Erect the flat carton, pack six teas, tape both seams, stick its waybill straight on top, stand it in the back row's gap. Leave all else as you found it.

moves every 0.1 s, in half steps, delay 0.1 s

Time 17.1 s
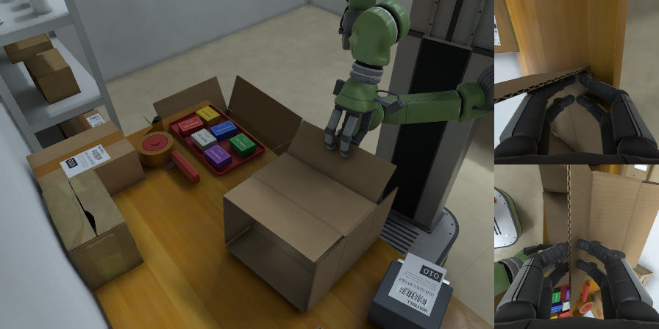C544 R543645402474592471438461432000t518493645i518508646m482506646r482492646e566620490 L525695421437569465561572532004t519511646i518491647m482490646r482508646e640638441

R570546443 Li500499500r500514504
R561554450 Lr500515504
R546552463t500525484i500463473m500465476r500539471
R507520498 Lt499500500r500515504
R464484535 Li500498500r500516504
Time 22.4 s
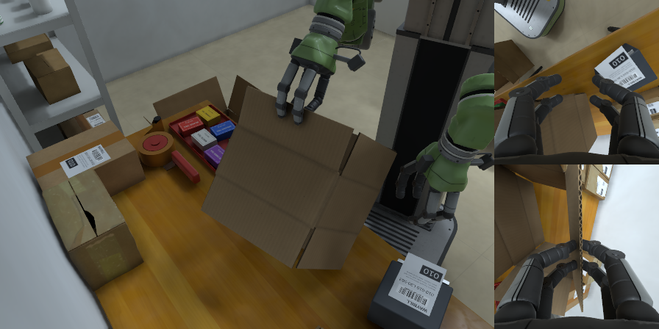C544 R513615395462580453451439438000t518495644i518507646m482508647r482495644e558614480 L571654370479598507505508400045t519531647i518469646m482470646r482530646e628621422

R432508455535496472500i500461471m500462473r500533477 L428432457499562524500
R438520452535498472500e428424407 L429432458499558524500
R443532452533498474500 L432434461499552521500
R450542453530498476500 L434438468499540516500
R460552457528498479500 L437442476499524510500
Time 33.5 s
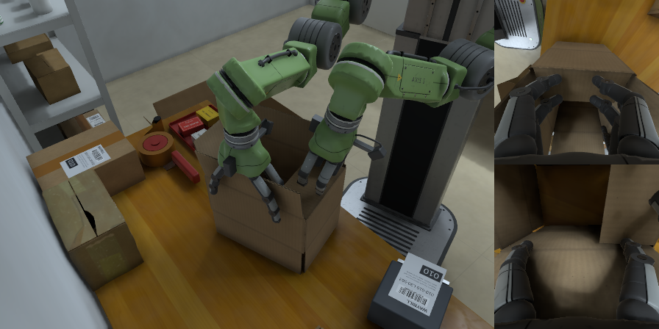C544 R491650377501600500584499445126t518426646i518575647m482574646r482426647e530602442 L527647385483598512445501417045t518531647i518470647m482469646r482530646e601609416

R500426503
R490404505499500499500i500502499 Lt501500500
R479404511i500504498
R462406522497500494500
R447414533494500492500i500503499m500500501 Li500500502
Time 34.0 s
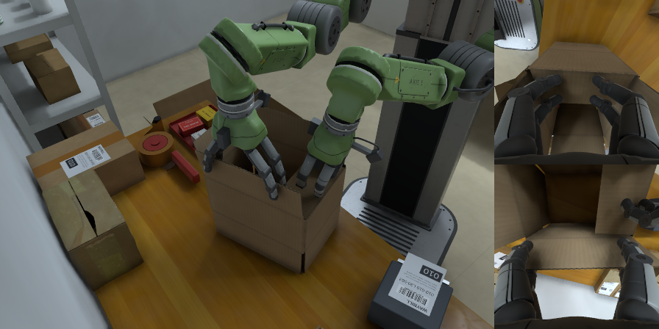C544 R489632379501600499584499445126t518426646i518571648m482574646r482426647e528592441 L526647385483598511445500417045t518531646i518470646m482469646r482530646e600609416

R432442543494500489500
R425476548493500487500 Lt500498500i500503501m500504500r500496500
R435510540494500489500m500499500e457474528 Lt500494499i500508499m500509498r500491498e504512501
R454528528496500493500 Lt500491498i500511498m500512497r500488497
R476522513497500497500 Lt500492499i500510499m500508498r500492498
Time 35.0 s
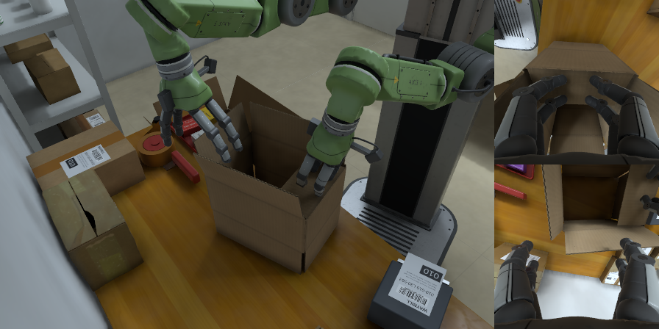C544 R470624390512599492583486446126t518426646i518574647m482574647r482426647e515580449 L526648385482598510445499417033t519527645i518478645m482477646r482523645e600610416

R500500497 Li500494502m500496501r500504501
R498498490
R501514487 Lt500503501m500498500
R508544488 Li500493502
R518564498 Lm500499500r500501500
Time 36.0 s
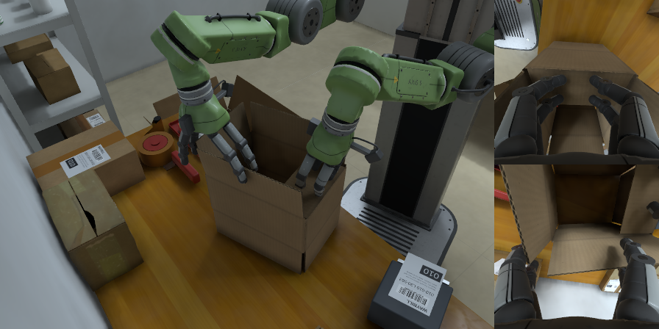C544 R477636388512599492583486445126t518425646i518574647m482574647r482426647e520591450 L526648385483598510445499417033t519526645i518477644m482471647r482529647e600610416

R542500473494500492500
R532504481493500490500t501504502m500501500
R525508485493500490500t501507503
R524516487t501510504
R522524485501498501500t500512505
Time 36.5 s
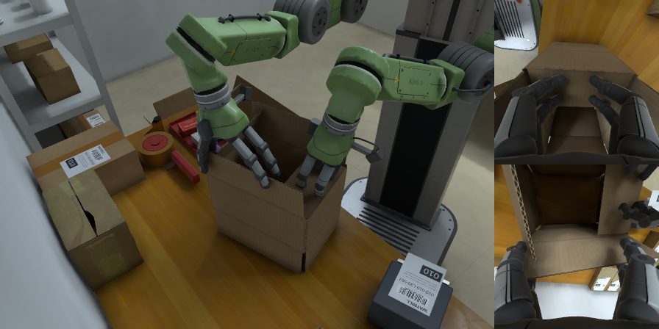C544 R487635382518598488581479446126t518419643i518574647m482574647r482426647e523591448 L526647385483598510445499417033t519526645i518477644m482471647r482529647e600610416

R521530487506500508500t500514505
R519536488509500514500t500514506
R518540490512500517500t500515506
R517540491513500518500t500514505
R513538493510500518500t500514504e524530487
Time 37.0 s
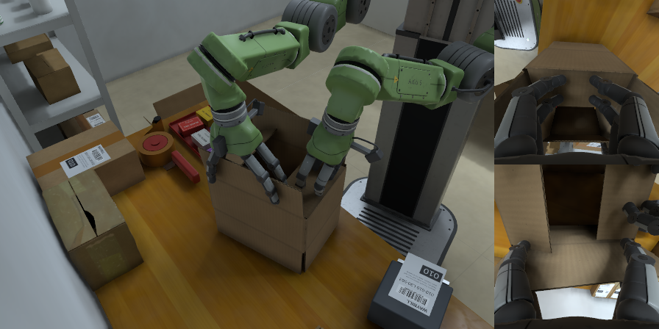C544 R491642379509599494583489446126t519423646i518574647m482575647r482426647e528595445 L526647385483598510445499417033t519526645i518477644m482471647r482529647e600610416

R510532495507500513500e517530491 L510502498e504496498
R508526497m500499500e508522494 L520474494
R506518497e501510501 L525434491504500504500e507482498
Re502508504 L527398498503500511500t500502501i500497501m500499500r500502500e517454494
R506510503t499506503 L527390509503500520500t500501500i500498500
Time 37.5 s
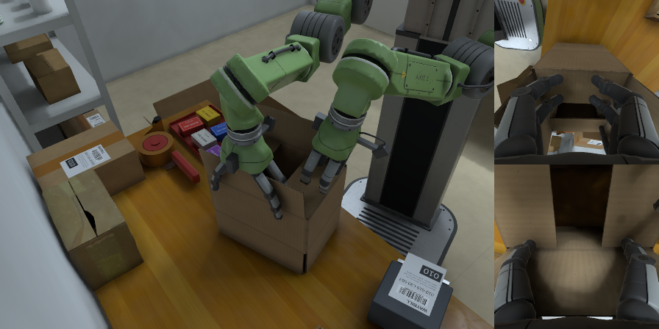C544 R492649378500600501584501445126t519430647i518575646m482574647r482426647e531599443 L529641384482598512445500417042t519529646i518471646m482471647r482529647e602607415

Rt499505502i500499500 L525396523508500529500r500501500
Rt499504502 L521428525508500527500m500499500
Rt500503501 L510464512
Rt500502501m500501500
Rt500502500
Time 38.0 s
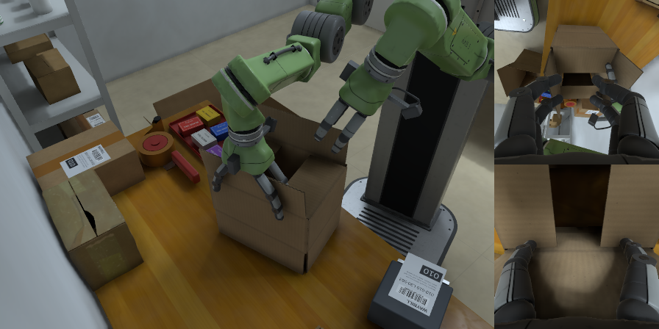C544 R492649378500600501584500445126t518430648i518574646m482573647r482426647e531600443 L533620388464592515446493416045t519530646i518469646m482470647r482530647e610601417

Rt500501500 L501500501501500501500
Rt500500499i500499501
Rt500499500
Rt501499500 L507498534489500500500
Rt501498500 L518494594470500502500
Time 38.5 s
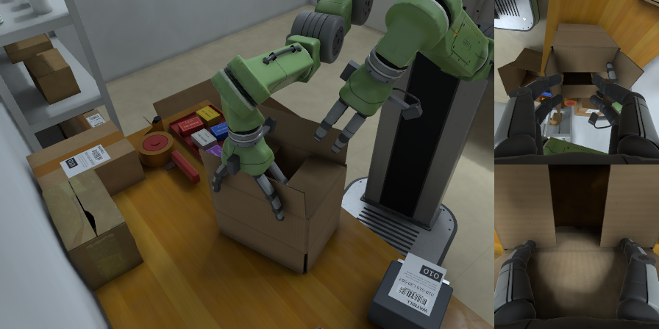C544 R492649378500600500584500445126t518429648i518574647m482575647r482426647e531600443 L533620388464592516446493416045t519530646i518469646m482470647r482530647e610601417

L525498636461498504500
Rt500498499i500501500m500499500 L527510641459498505500
Rt500498499 L520534601470498505500
Rt500497499 L508562544487500502500
R500508503t500497499e499502501 L494566497e506548503
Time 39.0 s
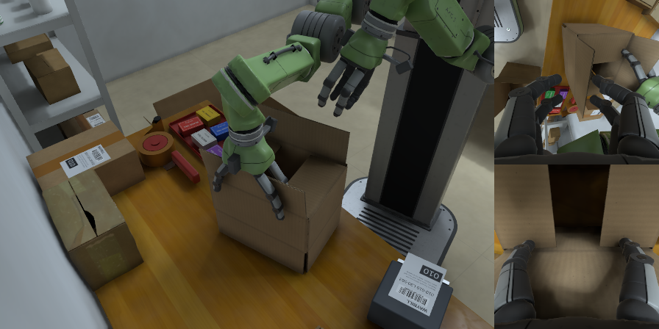C544 R493649378500600500584500445126t518428647i518573647m482573647r482426647e531600443 L539623415460591488448466421045t519530646i518469646m482470647r482530647e622614437

R503510508499502501500e505512510 L485548478e496524496
R508510515t500498499m500501500e507520513 L481528471
R509508520i500502499 L479520467
R509508517 L478526465t500503501
R506508511 L476534464t500505502
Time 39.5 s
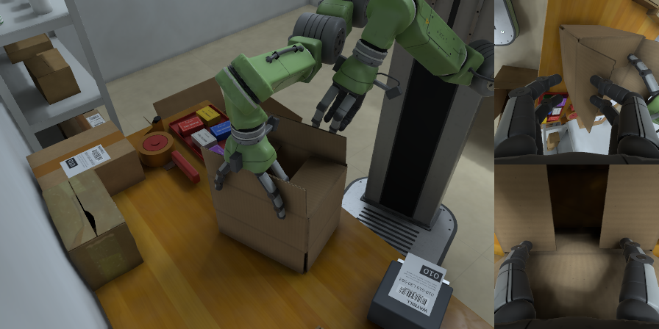C544 R494649380500600500583500445126t518424646i518575647m482574647r482426647e533601445 L535634410460591487448466422041t519526645i518469646m482470647r482530647e621621436

Ri500499500 L479546467t500507502
Rt501502501r500500499 L484552474t500509502
R500498503t501508501i500493501m500494500r500506500 L490552482t500509502
R499480501t501514501i500487501m500488500r500511500 L493544490
R487450507t500514501i500486501m500489500r500512500 L497536494500500500500
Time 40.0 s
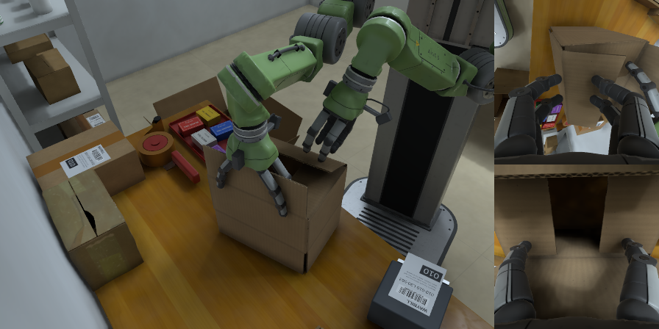C544 R494649381500600500583500444126t518423645i518576646m482574647r482426647e533602446 L530643403460591487448466422044t518530646i518469646m482470647r482530647e619624433

R472418518500500500500t500511500i500487500m500490499r500510499 L499528499
R470412529t500506500i500496500m500496500r500503500 L501520501
R480432533t500503500m500500499 Lt500502501
R500464538t500506502i500482501m500482501r500518501e504474525 Lt500501501e496506499
R518492545t500519502i500462498m500463498r500538498e520490538 Lt500500501e497508497
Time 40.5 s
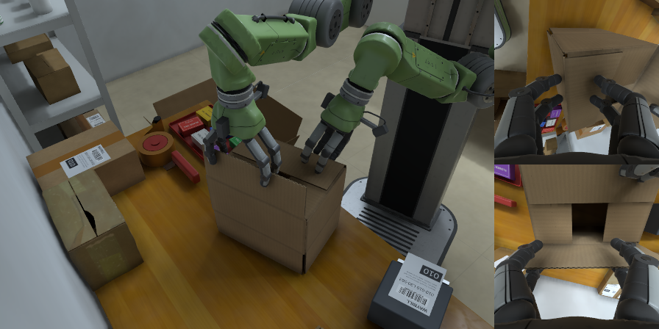C544 R489632385500600500583500444103t518441647i518560647m482560647r482440647e530591447 L529649402460590486448465422048t518534647i518469646m482470647r482530647e620627434

R531514549t500531499i500450492m500450492r500550492e528506546 Le497506497
R534528548t500495498i500513499m500513499r500487499e528524543 Lt500498500
R531540546m500533500e527534539 Lt501497499i500501500
R525546537t500479499m500547500 Lt501496499m500502500
R522552529t500489499m500540495 Lt501496499i500502500
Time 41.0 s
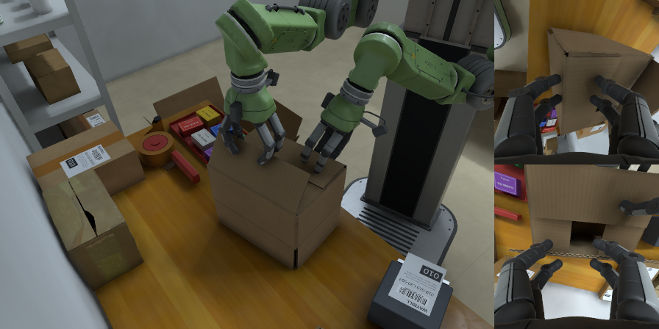C544 R495635397499600499583500444075t519452647i518542648m482536647r482458648e537594458 L529649402460590486448465422050t518534648i518468646m482468647r482530647e619628433

R520554522t499492499m500531493
R516548515t499494499m500521494 Lt500496499i500503500
R509538511t499496499m500499500r500499500 Lt500495499m500503499
R504528507t500501500m500486504 L503490491504500498500t500501500i500498500m500498500r500505500
Rt500503500m500482505 L504462479511500497500m500497500
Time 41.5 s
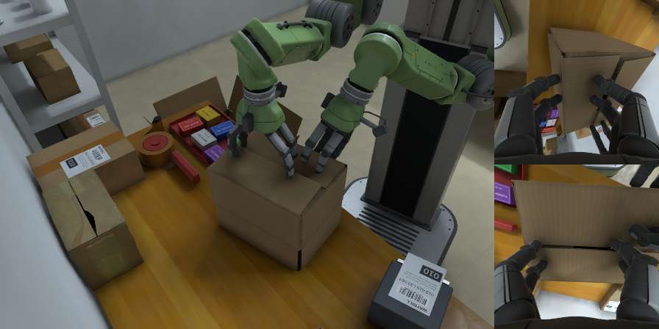C544 R499646402499600500583501445102t518439646i518557647m482577642r482442646e541603464 L529649402460591486448465422049t519533647i518467647m482468647r482530647e619628433

Rt500503501 L506452450523502496500t500503500i500498500m500497500
R503510503 L507468416538504495500t500503500
Rm500496500 L511498401547504494500
Rm500496500 L508516406544504494500
Rm500497501 L505528436530502498500
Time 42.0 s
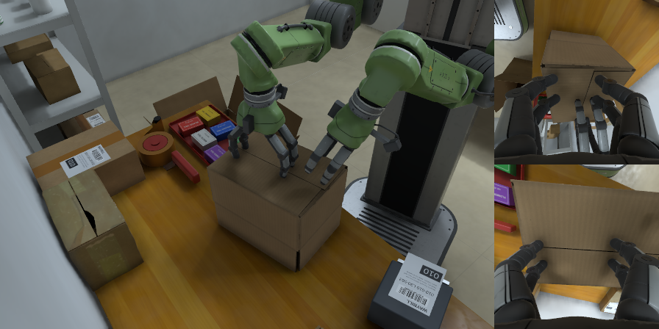C544 R499647402500600500583500444101t518442647i518559646m482560646r482442646e541603464 L530643390463593506445484418055t519535647i518464647m482465647r482535647e612617420

Rm500498501 L501532473514500500500
R502496504r500501501 L497532500
R502472504 L496522507
R489460509503510503500t500505500i500493500m500494500r500506500 L499518507
R468472522506530505500t500510500i500488500m500489500r500511500 L499518507
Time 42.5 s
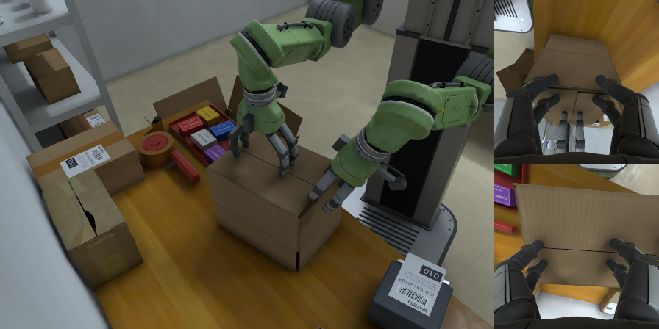C544 R499645403500600500583500444100t518442647i518558647m482557647r482442647e541602464 L531649379464590524444500417055t519535647i518465647m482465646r482535646e609615412

R450490538509546508500t500511500i500488500m500489500
R443494546510552512500t500508500i500488500m500489500r500511500 Lm500499501
R442496547512552514500t500505500i500488500m500489500r500511500
R442494547509552514500t500504500i500488500m500488500r500511500 Lm500499502
R443494546508552515500t500506500i500488500m500488500r500512500 Lr500501502
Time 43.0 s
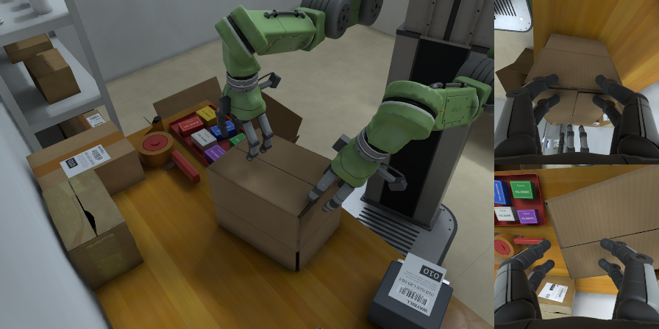C544 R487641412493599509556511418072t518454647i518542647m482543647r482456647e538597465 L531649379464590524444500417055t519535647i518465647m482465646r482535646e609615412

R443494548508552518500t500507500i500495500m500495500r500510500
R443502548506552520500t500510500i500495500m500495500r500505500
R443510546505552518500t500501500i500498500e483512506 Lm500498502
R443526546503550520500t500511497i500480495m500480495r500518495
R445544547505548521500t500503500i500499500m500498500r500502500 L499518507
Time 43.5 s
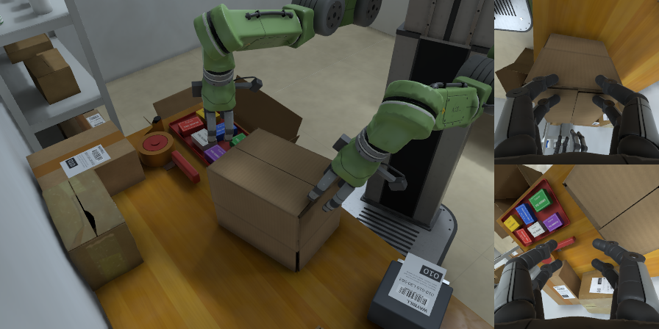C544 R472641425485597520509521403052t518464647i518532647m482532647r482467647e533596467 L531649379464590524444500417055t519536647i518465647m482465646r482535647e609615412

R445560547504550523500t500505500m500502500
R445570547502550524500t500501501r500493502
R443572546501548525500 Lm500497502r500502501
R443570546499548527500
R445570547499548530500
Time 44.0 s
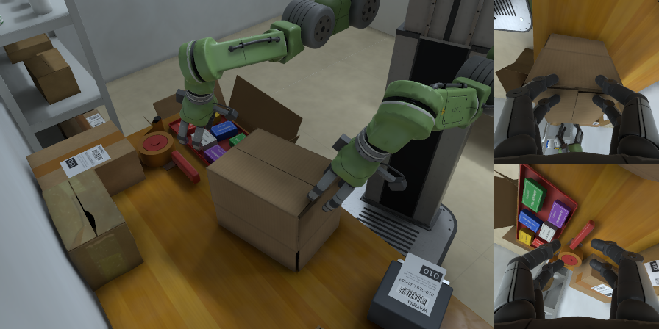C544 R457656437478592531461521410045t518469647i518530647m482530646r482470647e528604469 L531649379464590524444500417055t519536647i518465647m482465647r482535647e609616412

R445572547498546531500
R445572544497544530500 Lm500496502
R445570544497544530500 Lm500496501r500502500
R460554534496532524500 Lm500495501
R481526518499514513500
